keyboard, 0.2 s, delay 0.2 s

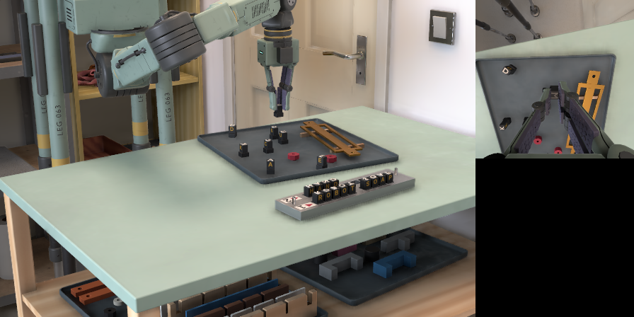R 86 448 1808, 0 100 1, 93 0 38, 12. Base. Camera 534, -1 31 95, 100 2 0

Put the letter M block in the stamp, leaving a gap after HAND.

> d15 r1 s51 e10 x3
